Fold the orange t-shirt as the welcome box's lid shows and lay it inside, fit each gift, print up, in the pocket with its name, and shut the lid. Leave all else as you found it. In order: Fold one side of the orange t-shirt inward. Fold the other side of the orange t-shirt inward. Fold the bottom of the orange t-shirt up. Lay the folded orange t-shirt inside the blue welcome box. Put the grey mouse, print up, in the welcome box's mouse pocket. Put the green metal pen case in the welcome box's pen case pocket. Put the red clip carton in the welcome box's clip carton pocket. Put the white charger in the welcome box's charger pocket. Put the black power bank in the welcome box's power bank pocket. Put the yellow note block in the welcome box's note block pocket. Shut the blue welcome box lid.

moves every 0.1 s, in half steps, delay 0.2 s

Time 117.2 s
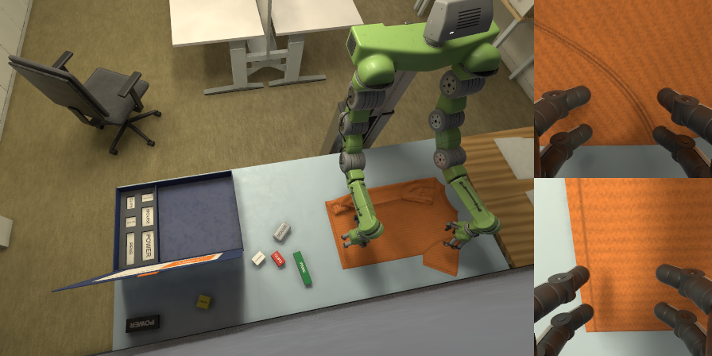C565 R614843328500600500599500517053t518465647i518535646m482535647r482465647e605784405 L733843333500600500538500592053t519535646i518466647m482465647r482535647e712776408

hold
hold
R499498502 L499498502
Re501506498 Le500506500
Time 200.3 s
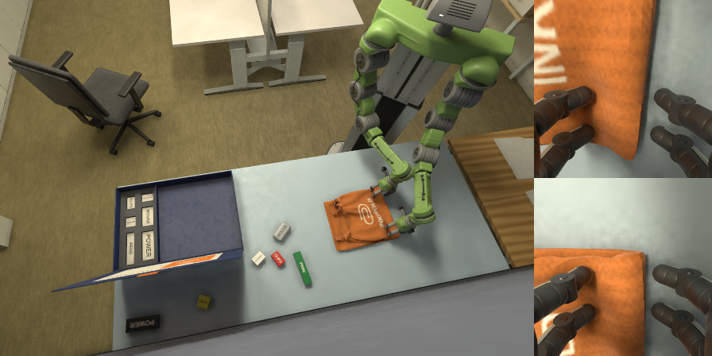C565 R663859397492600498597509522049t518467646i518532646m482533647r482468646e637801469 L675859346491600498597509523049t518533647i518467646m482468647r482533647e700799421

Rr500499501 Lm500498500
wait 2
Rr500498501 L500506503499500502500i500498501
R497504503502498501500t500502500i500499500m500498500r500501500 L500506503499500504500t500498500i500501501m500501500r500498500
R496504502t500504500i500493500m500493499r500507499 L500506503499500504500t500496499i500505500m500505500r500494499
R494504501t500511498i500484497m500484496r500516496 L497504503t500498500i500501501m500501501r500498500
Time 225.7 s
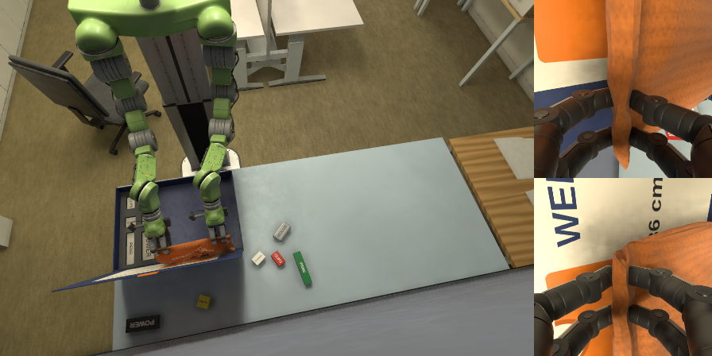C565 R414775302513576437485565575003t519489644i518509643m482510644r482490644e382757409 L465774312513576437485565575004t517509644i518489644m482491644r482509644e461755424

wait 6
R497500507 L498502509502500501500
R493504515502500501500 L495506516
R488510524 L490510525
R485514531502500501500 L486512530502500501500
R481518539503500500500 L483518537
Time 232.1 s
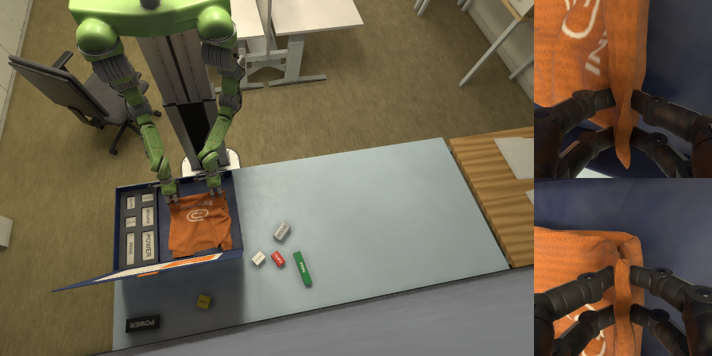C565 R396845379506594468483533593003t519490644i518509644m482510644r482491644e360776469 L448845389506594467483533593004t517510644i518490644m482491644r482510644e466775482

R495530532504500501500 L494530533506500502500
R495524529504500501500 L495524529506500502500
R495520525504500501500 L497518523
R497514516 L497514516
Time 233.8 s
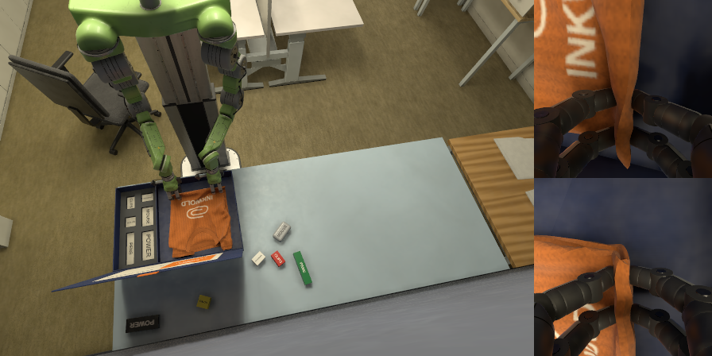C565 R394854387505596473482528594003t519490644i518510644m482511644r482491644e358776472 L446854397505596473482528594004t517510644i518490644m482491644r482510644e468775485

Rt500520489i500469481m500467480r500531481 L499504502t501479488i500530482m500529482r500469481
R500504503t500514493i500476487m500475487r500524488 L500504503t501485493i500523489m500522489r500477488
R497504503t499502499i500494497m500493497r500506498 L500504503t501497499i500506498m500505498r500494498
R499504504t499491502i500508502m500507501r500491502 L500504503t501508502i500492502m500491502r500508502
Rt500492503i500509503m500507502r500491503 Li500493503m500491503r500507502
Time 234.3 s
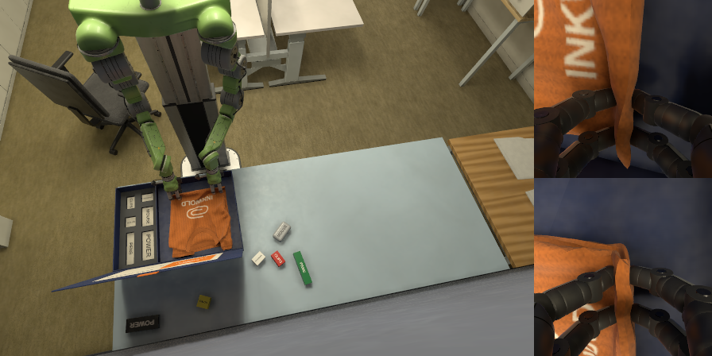C565 R394855387505596473482528594005t519489644i518510644m482511645r482490644e358776472 L446855397505596473482528594005t517511645i518490644m482491644r482511645e468775485

R500500503t500487502i500514502m500513501r500485502 L499498504t501512501i500487502m500486502r500513502
R500498503t500495501i500507501m500506501r500493501 Lt500504500i500494501m500494501r500506501
R499492504t500493500i500508500m500508500r500492500 L499492504t500506500i500493500m500493500r500507500
R499486504t500498500i500502500m500503500r500498500 L499486502t500502500i500497500m500498500r500502500
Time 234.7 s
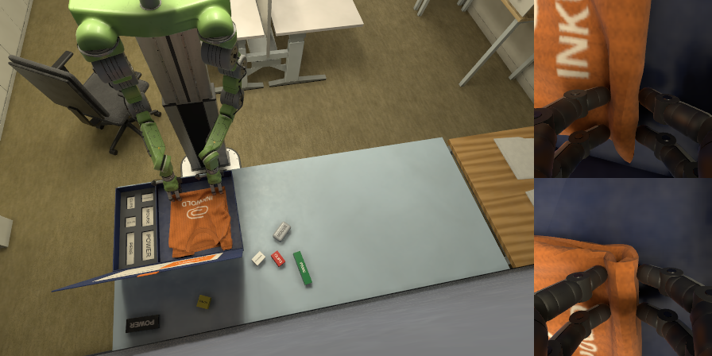C565 R394855388505596473482528594027t518478647i518521647m482521646r482479647e358776472 L446855398505596473482528594025t518522647i518480647m482479647r482520647e468775485

R499480504t500494500i500506500m500506500r500494500 L499480504t500507500i500493500m500493500r500507500
R499476504t500498500i500502500m500502500r500498500 L499476504t500502500i500498500m500498500r500502500
R499470504t500495500i500506500m500506500r500494500 L499470504t500506500i500493500m500493500r500507500
R499466504t500498500i500502500m500503500r500498500 L499466504t500502500i500498500m500498500r500502500
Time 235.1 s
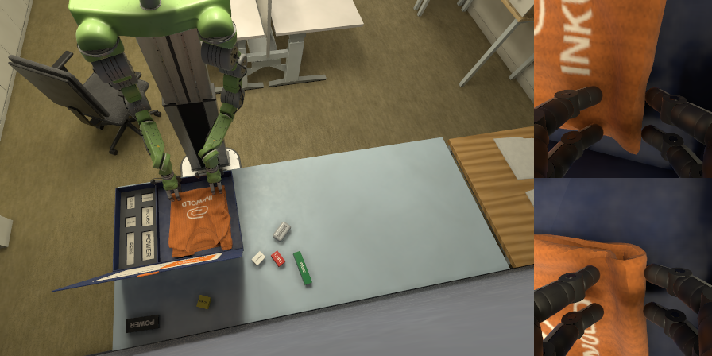C565 R394851389506596472482528594039t518472647i518527647m482527647r482473647e357775474 L446851399505596473482528594038t518527647i518473647m482473647r482527647e469775486

R500460503t500494500i500506500m500506500r500494500 L499460504t500506500i500493500m500493500r500507500
R502458501t500498500i500502500m500502500r500498500 L500458503t500502500i500498500m500498500r500502500
R501456496t500494500i500506500m500506500r500494500 L501454496t500506500i500494500m500494500r500506500
R502452491t500498500i500502500m500502500r500498500 L502454491t500502500i500498500m500498500r500502500
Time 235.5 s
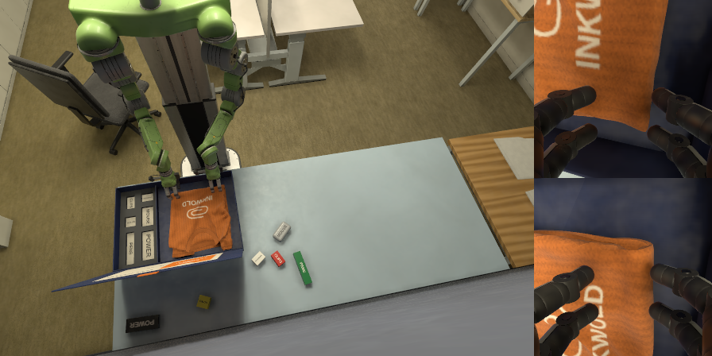C565 R394843389505596472482528594048t518468647i518532647m482532647r482468647e357774475 L446843399505596473482528594048t518532647i518468647m482468647r482532647e469773488

R501454486t500494500i500507500m500506500r500493500 L503454484t500506500i500493500m500493500r500507500
R504456480t500498500i500503500m500502500r500497500 L504458480t500502500i500497500m500498500r500502500
R505462478t500494500i500507500m500507500r500493500 L505462478t500506500i500493500m500493500r500507500
R502470481t500498500i500502500m500503500r500498500 L504470483t500502500i500498500m500498500r500502500
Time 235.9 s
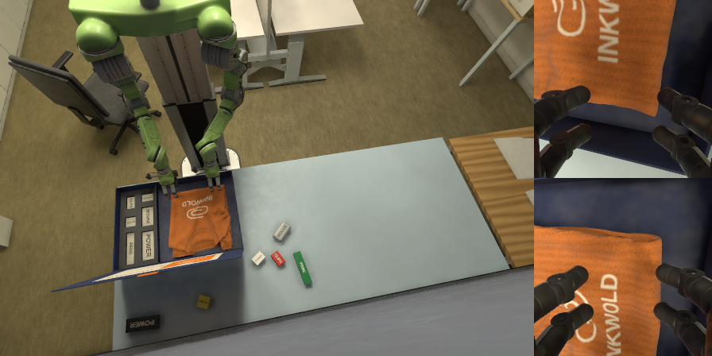C565 R394834386506596472482528594058t518463647i518537647m482536647r482463647e358773473 L446834396505596473482528594058t518537647i518463647m482463647r482537647e468772486

R503480487t500495500i500505500m500506500r500495500 L501478486t500505500i500495500m500494500r500506500
R503486490 L500486490
Rm500503500
L501498498
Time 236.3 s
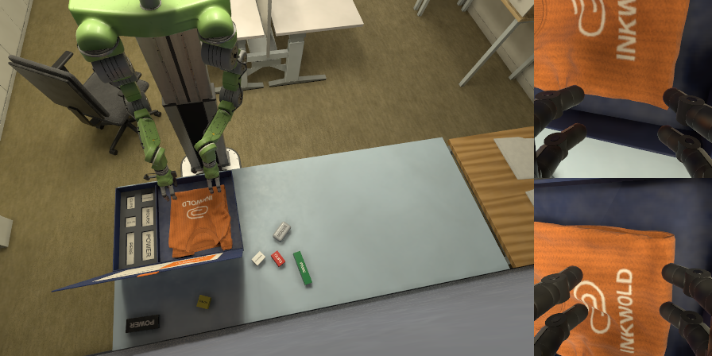C565 R395829383505596473482528594068t518458647i518542647m482542647r482459647e360773470 L447829393505596473482527594067t518542647i518459647m482458647r482542647e467771483

L502500501
hold
Rt500497500i500503500m500503500r500497500 L502500501500502500500t500498500i500502500m500502500r500498500
R506498502502502501500 L507498501501506498500t500497499i500504499m500504499r500496499
R514498501503506500500 L516496500501510498500t500491499i500513498m500513498r500487498
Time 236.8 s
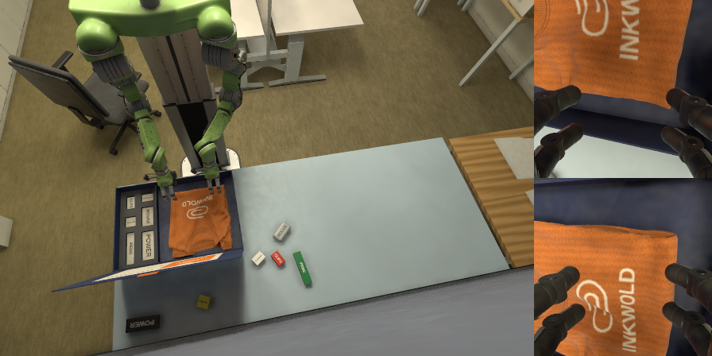C565 R395829383505596473482528594070t518457647i518543647m482543647r482457647e360773470 L447829393505596473482527594069t518543647i518458647m482457647r482543647e467771483

R524496502504510498500t500497500i500504500m500504500r500496500 L527492499501514498500t500497500i500503500m500503500r500497500
R532494502504512498500m500503500 L535490498501520498500t500493500i500509499m500509499r500491499
R539492503506516499500t500495500i500505500m500505500r500495500 L545488495501524498500t500487498i500517497m500517497r500483497
R544492502506518499500t500497500i500503500m500503500r500497500 L549488493503528497500t500498500i500503500m500503500r500497500
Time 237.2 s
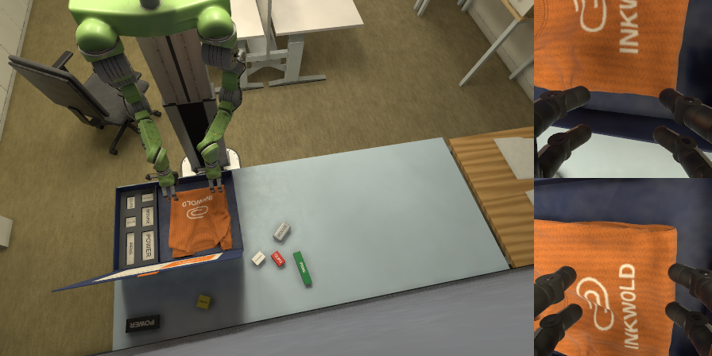C565 R399828383504597474487526596077t518453647i518547647m482547647r482453647e360774467 L451828393503596474490527596055t518536646i518465646m482464646r482535646e466771484

R547492502507518498500t500495500i500505500m500505500r500495500 L553488494503528497500t500504501i500493501m500494501r500506501
R547492502507518498500t500498500i500502500m500502500r500498500 L553488494503530497500m500490502r500510502
R547492502507518498500t500495500i500506500m500506500r500494500e512498479 L553486494503530497500i500494501e490508487
R546492504507518498500t500498500i500502500m500502500r500498500e522490469 L551486495503530497500
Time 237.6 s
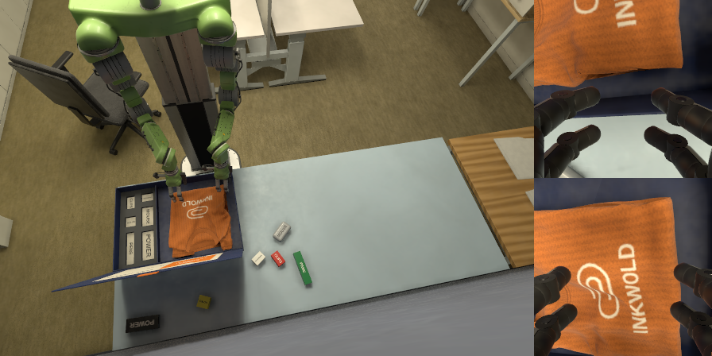C565 R408827384502598478500522598087t518448647i518551647m482551647r482449647e363774459 L461825391499597475509525596048t518533646i518469646m482468646r482531646e464771483

R546492504507518498500t500494500i500506500m500506500r500494500e525492469 L551486495503528497500
R547492502507518498500t500498500i500502500m500502500r500498500e526496467 L552488496503528497500
R546492504507518498500t500494500i500507500m500507500r500493500e528498469 L553488494503530497500
R546490504507518498500t500499499i500502499m500502499r500498499e530498470 L552488496504530495500
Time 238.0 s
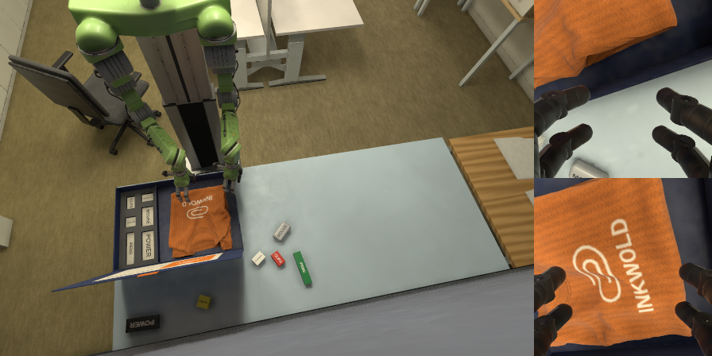C565 R417826384500598482513517598097t518443647i518556647m482556647r482444647e369773453 L472823390496597477530523592054t518535647i518465647m482465647r482535647e462772479

R546492504507518498500t500494499i500507499m500506499r500493499 L551486495504528495500
R546492504505518497500t500498500i500502500m500502500r500498500 L551486495503528497500
R546492504505518497500t500493500i500507500m500507500r500493500 L551486495503530497500
R544492502507520498500 L551486495503530497500
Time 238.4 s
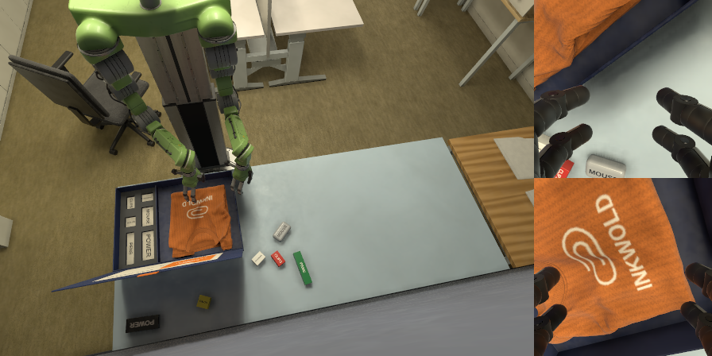C565 R427824385499599487526513596107t518439646i518562647m482561646r482439647e375772447 L483820389493598480550521584054t518535647i518465647m482465647r482535647e464772472

R544492502507518498500 L551486495503528497500
R544492502507518498500 L552486496503528497500
R545492505507518498500 L552486496503530497500
R546490504505518497500 L551486495503530497500
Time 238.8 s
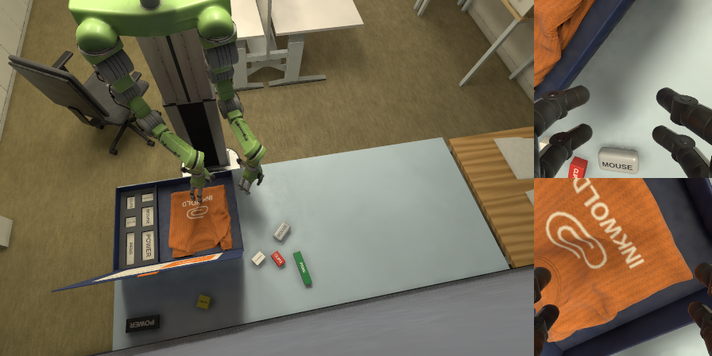C565 R437823385499600492539508592118t518433646i518567647m482567646r482433647e382771441 L494818387491598484567518572054t518535647i518465647m482465647r482535647e468771465

R543490504505518497500 L551486495503528497500
R543492504507518498500 L549484493503528497500
R539492503506516499500 L545486495503526497500
R534494502504514498500 L539488496501522496500
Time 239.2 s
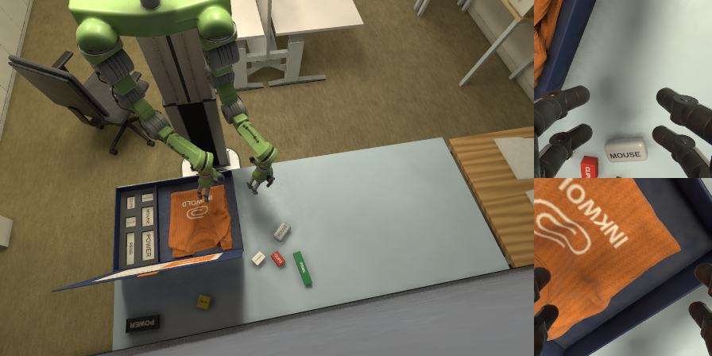C565 R447821386499600496551503586118t518433646i518567647m482567646r482433647e389769437 L505815386489599488581516556054t518535647i518465647m482465647r482535647e473769457

R526494503504512498500 L528492497501518496500
R516494503503508497500 L518492499503512497500
R506496502501504498500 L507494501501506498500
hold
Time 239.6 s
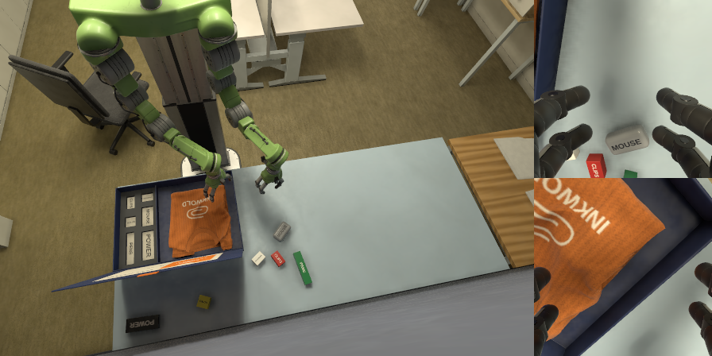C565 R454820386500600500559500581118t518433646i518567647m482567646r482433647e394767434 L513813385489599491589514543054t518535647i518465647m482465647r482535647e477768453

hold
hold
hold
hold
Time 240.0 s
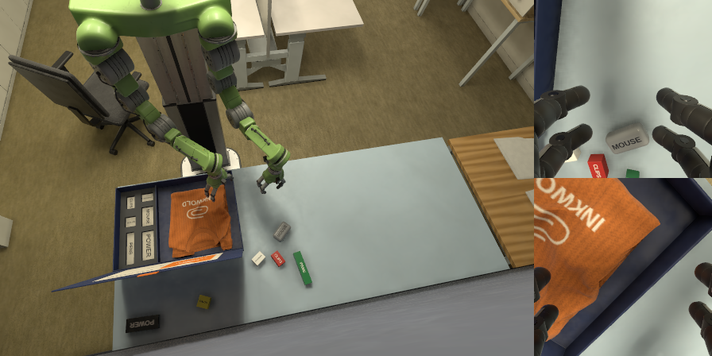C565 R454820386500600500560500580118t518433646i518567647m482567646r482433647e394767434 L514813385489599491590513542054t518535647i518465647m482465647r482535647e478768453

L496498502
R496498502
hold
hold
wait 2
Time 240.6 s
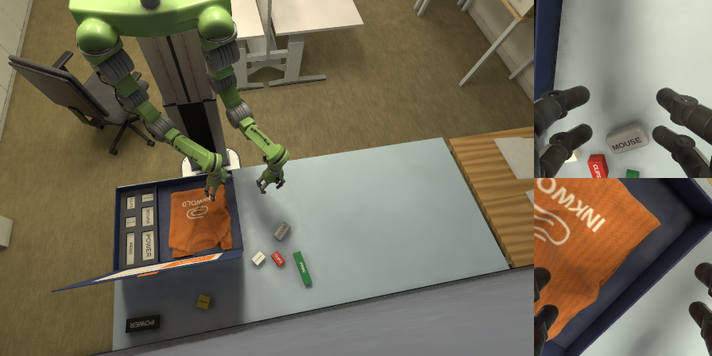C565 R454820386500600500560500580118t518433646i518567647m482567646r482433647e394767434 L514813385489599491590513542054t518535647i518465647m482465647r482535647e477768453

B504504500
B510512500
L500500500 B517521500
B524529501
B531537501
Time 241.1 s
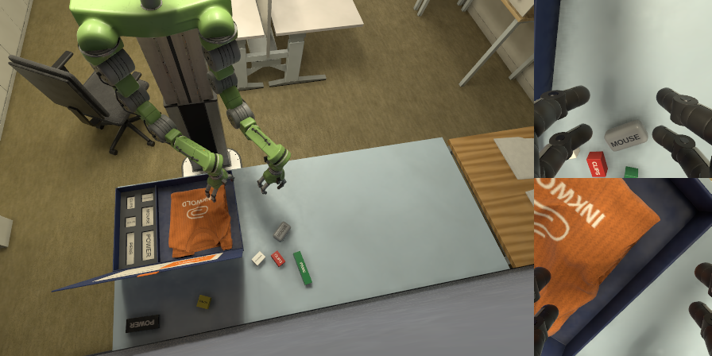C565 R458820384501600500560500580118t518433646i518567647m482567646r482433647e399767431 L517812383490599491590513542054t518535647i518465647m482465647r482535647e482768450

B536543501
B540548501
B543551501
B545553501
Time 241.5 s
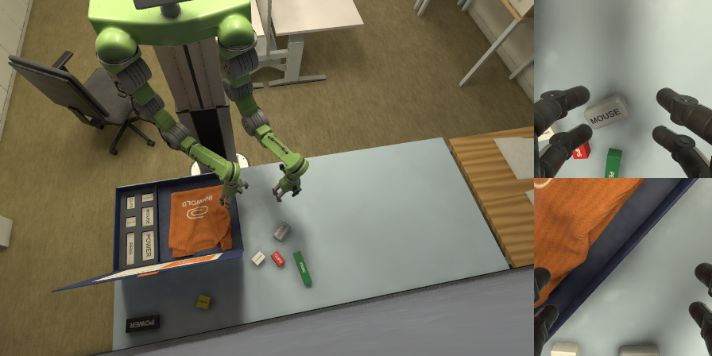C565 R479820373500600500560500580118t518433646i518567647m482567646r482433647e418767420 L538813372490599491590513542054t518535647i518465647m482465647r482535647e502768439

B545553501
B544552501
B542550501
B538546501
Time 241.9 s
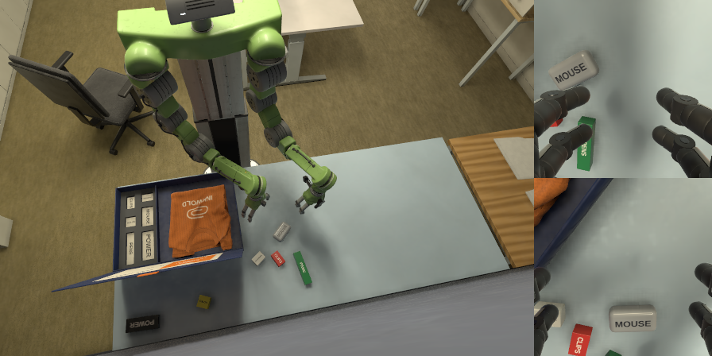C565 R504820358500600500559500580118t518433646i518567647m482567646r482433647e443767406 L564813358489599491589513543054t518535647i518465647m482465647r482535647e527768425

B534541501
B529534501
B523527501
B515518500
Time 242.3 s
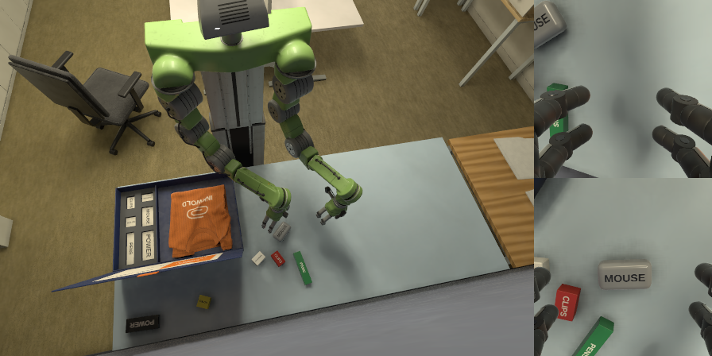C565 R525820347500600500559500581118t518433646i518567647m482567646r482433647e463767395 L584813347489599491589514543054t518535647i518465647m482465647r482535647e547768415

B508509500
hold
hold
hold
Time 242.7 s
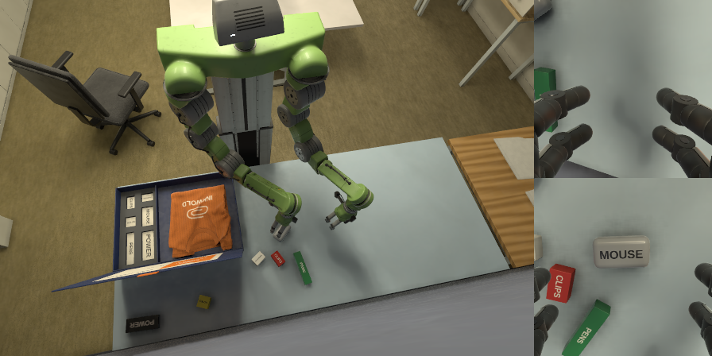C565 R530820344500600500559500581118t518433646i518567647m482567646r482433647e469767391 L590813344489599491589514543054t518535647i518465647m482465647r482535647e552768412

hold
hold
hold
hold
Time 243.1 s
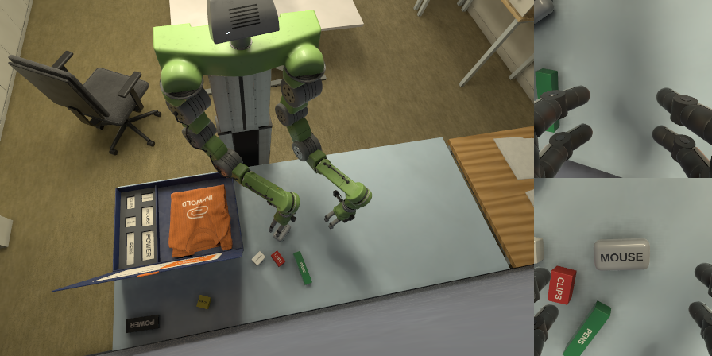C565 R529820344500600500559500581118t518433646i518567647m482567646r482433647e469767391 L589813344490599491589513543054t518535647i518465647m482465647r482535647e552768411

hold
hold
R496500502 L496498502
R499508502e501510498 L499508502e503510497
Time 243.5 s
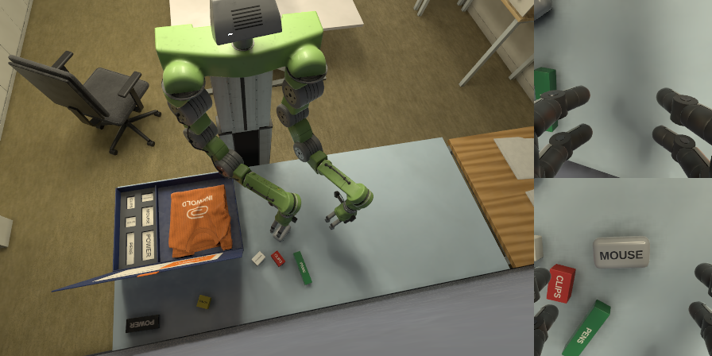C565 R530820344500600500559500581118t518433646i518567647m482567646r482433647e469767391 L589813344489599491589513543054t518535647i518465647m482465647r482535647e552768411

R499524502e501524498 L499524502e501526498
R499540502e501538498 L499540502e500540500
R499550502e500546500 L498550499e500546500
R497552500e500548500 L497552500e500548500
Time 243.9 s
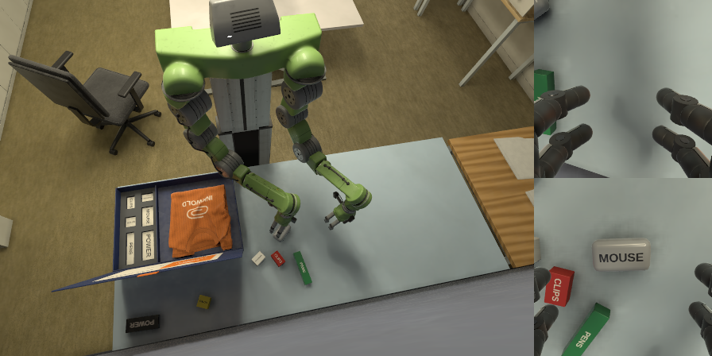C565 R530825344500600500559500581118t518433646i518567647m482567646r482433647e469772391 L589818344489599491589513543054t518535647i518465647m482465647r482535647e552772411

R497550500e501548498 L497548503e500548500
R497544500e501546498 L497544503e500546500
R497544503e501546498 L499544502e501546498
R499542502e501544498 L499540502e501544498
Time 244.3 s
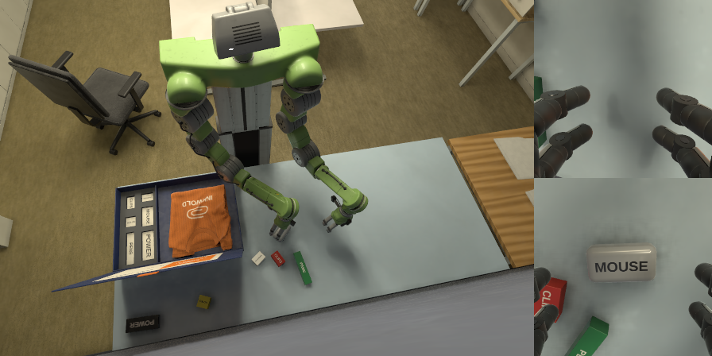C565 R530836344500600500559500581118t518433646i518567647m482567646r482433647e469782391 L589829344489599491589513543054t518535647i518465647m482465647r482535647e552782411

R499534502e501542498 L499532502e503540497
R499516502e501526498 L499516502e501526498
hold
hold
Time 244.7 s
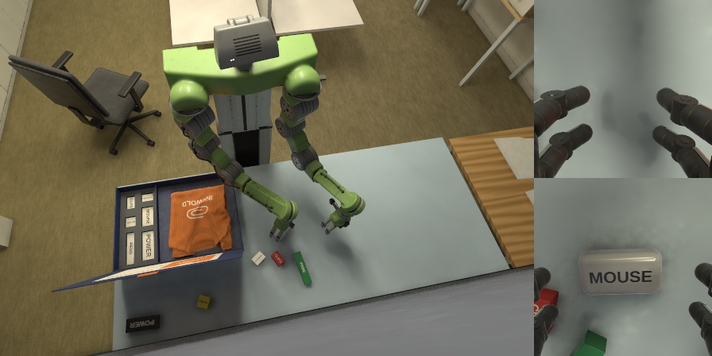C565 R530843344500600500559500581118t518433646i518567647m482567646r482433647e469790391 L589836344490599491589513543054t518535647i518465647m482465647r482535647e552790411

hold
hold
R498502499
R500508497
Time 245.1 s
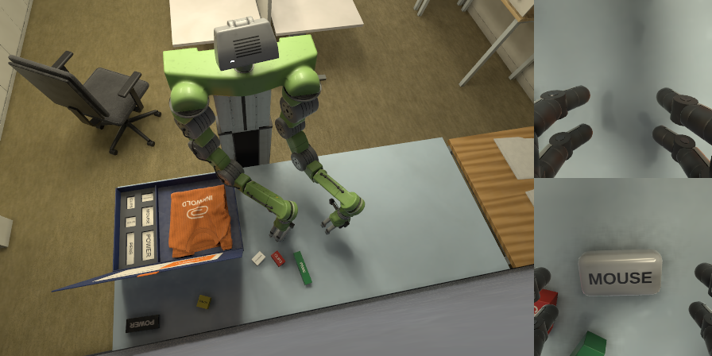C565 R530843344500600500559500581118t518433646i518567647m482567646r482433647e469790391 L589836344490599491589513543054t518535647i518465647m482465647r482535647e552790411

R500514497
R500518497
R500522497
R500526497
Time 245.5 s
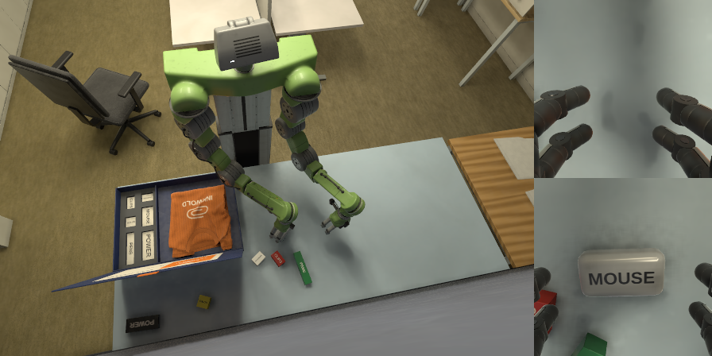C565 R530845343500600500559500581118t518433646i518567647m482567646r482433647e469790391 L589836344489599491589513543054t518535647i518465647m482465647r482535647e553790411

R498528499
R500526500
R499526502
R499526502
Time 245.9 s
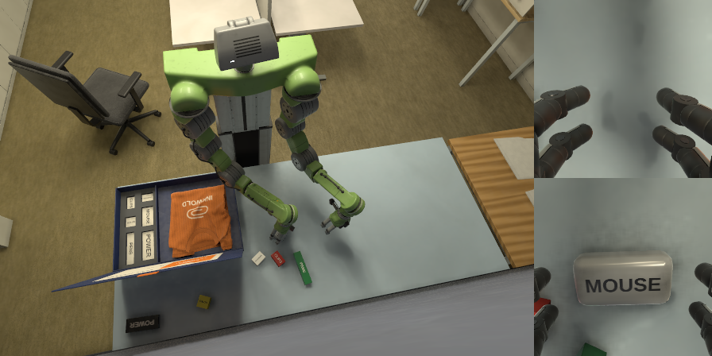C565 R531851343500600500559500581118t518433646i518567647m482567646r482433647e470791390 L589836344490599491589513543054t518535647i518465647m482465647r482535647e552790411

R497526500
R499522502
R499516502
R499510502
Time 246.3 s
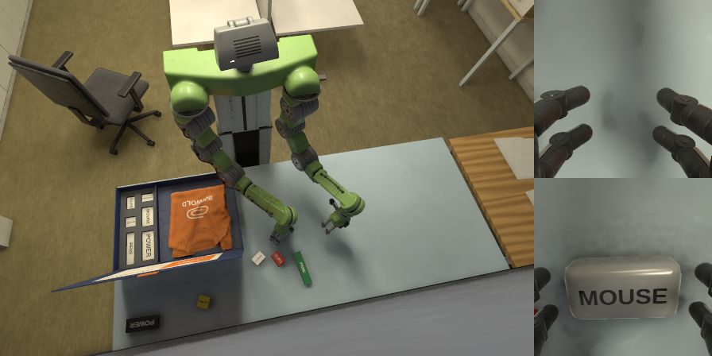C565 R531856343500600500559500581118t518433646i518567647m482567646r482433647e470792390 L589836344490599491589513543054t518535647i518465647m482465647r482535647e552790411

hold
hold
hold
Rt500508500i500495500m500494500r500505500
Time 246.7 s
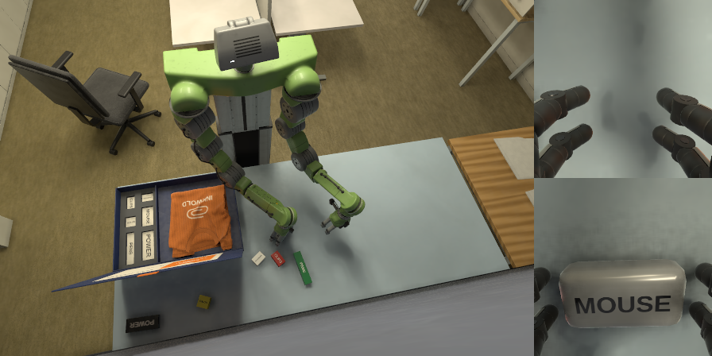C565 R531858343500600500559500581118t518433646i518567647m482567646r482433647e470792390 L589836344489599491589513543054t518535647i518465647m482465647r482535647e553790411

hold
Ri500496500m500495500r500505500
Rt500501500i500496500m500495500r500505500
Ri500496500m500495500r500505500
Rt500501500i500496500m500495500r500505500
Rt500503500i500496500m500495500r500505500
Rt500504500i500496500m500499500r500501500
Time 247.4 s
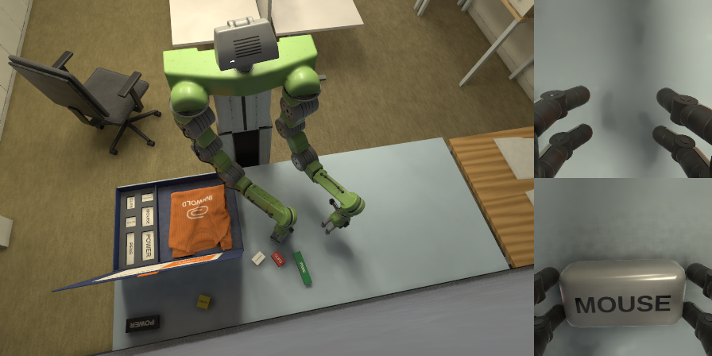C565 R531858343500600500559500581103t518440646i518559647m482557646r482442647e470792390 L589836344489599491589513543054t518535647i518465647m482465647r482535647e553790411

Ri500496500r500499500
Rt500500501i500499500m500497500r500502500
Rt500505501i500491501m500488501r500512501
Rt500512501i500482501m500480501r500520501
Rt500516500i500477500m500476500r500525500
Rm500476500
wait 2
R497492503 L492498494
R497482503 L490498484500502500500
R497470500 L485498475500504500500
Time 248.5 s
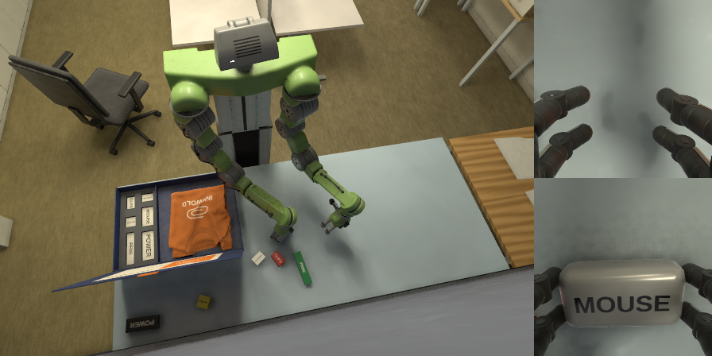C565 R531858343500600500559500581094t518444647i518555647m482555646r482444647e470792390 L589836344490599491589513543054t518535647i518465647m482465647r482535647e553790411

R497462500 L481498466502504501500
R497458500500496500500 L476500457502504501500
R494456501500492500500 L472500452500506500500
R484456500497488500500 L468500454500506500500
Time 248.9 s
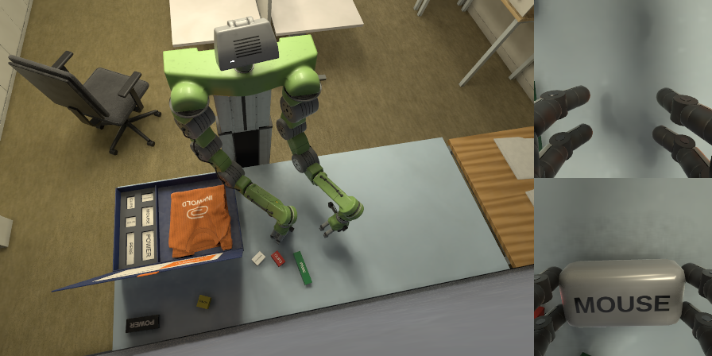C565 R530852343500600500559500581094t518444647i518555647m482555646r482444647e469791391 L586836337489599492590514541054t518535647i518465647m482465647r482535647e554789406

R473460501497486500500 L467500455500504500500
R463462501499484502500 L463500457500504500500
R456464500499482502500 L458502456
R450468501497482500500 L455502454499502502500
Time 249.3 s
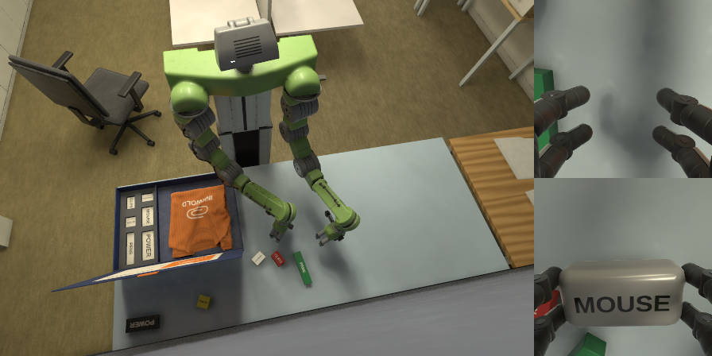C565 R527843343501600498551501586094t518444647i518555647m482555646r482444647e466791392 L580837327488599494592513538054t518535647i518465647m482465647r482535647e554787399

R448474501497482500500 L455504454500502500500
R449478500499484502500 L455504454500504500500
R453482498499484502500 L453506457
R453486498497484500500 L453506457499502502500
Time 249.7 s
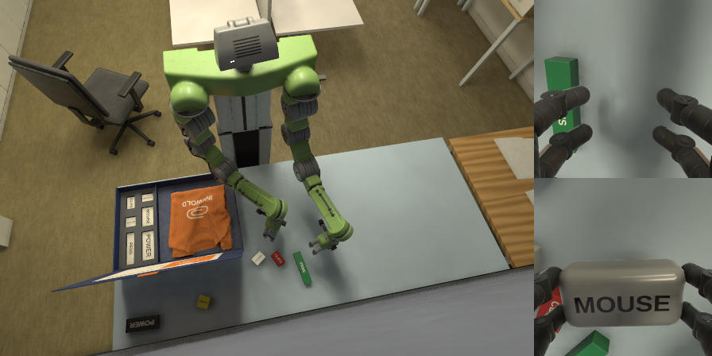C565 R517837342501600496540503592094t518444647i518555647m482555646r482444647e460791396 L571837317488599494592513536054t518535647i518465647m482465647r482535647e552785392

R452490499497484500500 L455510461500502500500
R449490500496486502500 L458510463500502500500
R449492500496486502500 L461512469500502500500
R448492497497486500500 L465514474499504502500
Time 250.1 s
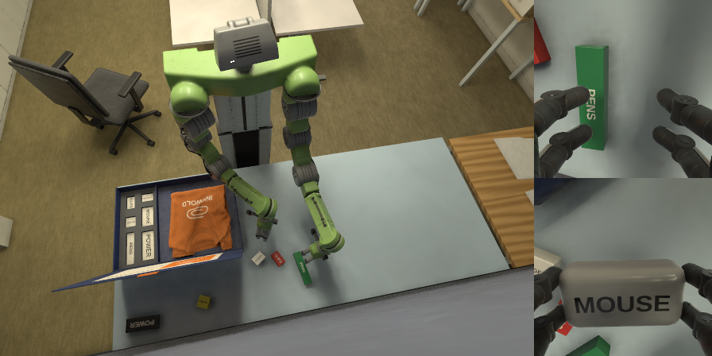C565 R507835342501600495529504596094t518444647i518555647m482555646r482444647e454791400 L562840308487599495593513534054t518535647i518465647m482465647r482535647e550782385

R448494497499486502500 L471518479
R453494498497486503500 L479524485
R457496499496488502500 L483532489
R467498499497492500500 L489530494
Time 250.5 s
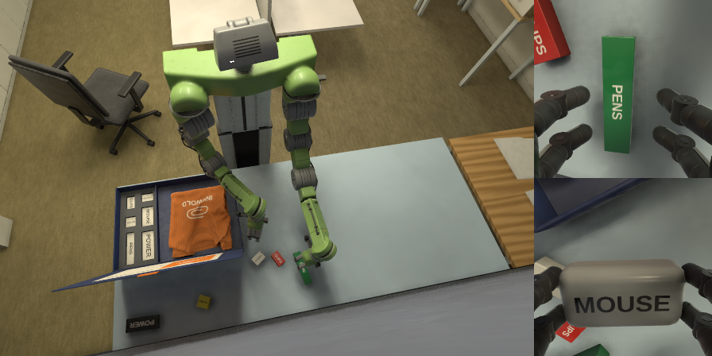C565 R497833341502600493519506598094t518444647i518555647m482555646r482444647e448791404 L555843303487599496594514532054t518535647i518465647m482465647r482535647e548781381

R476500501499494502500 L494522498
L497510500
R496498502
hold
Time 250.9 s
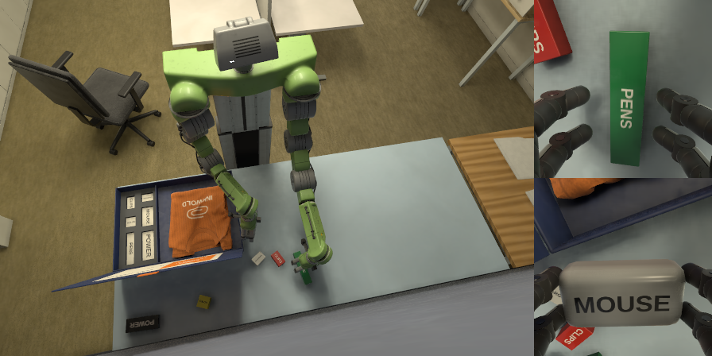C565 R491833340502600492514508599094t518444647i518555647m482555646r482444647e446791406 L554849301487599496594514532054t518535647i518465647m482465647r482535647e548782380

L499498502
hold
L499502502
L499506502
L500512503
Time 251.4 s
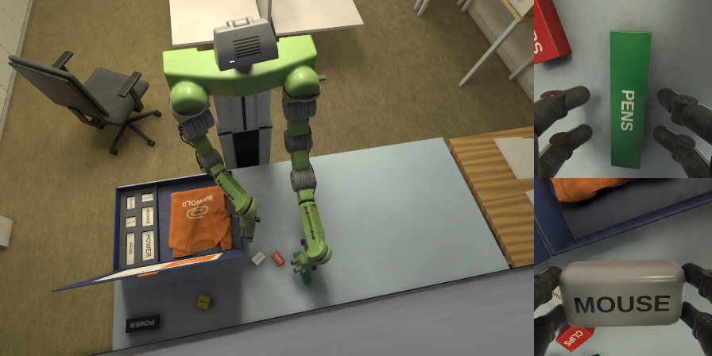C565 R490833340501600491513508599094t518444647i518555647m482555646r482444647e446791406 L553850301487599495594514532054t518535647i518465647m482465647r482535647e548782380

L500516503
L500520503
L499522502
L499522502
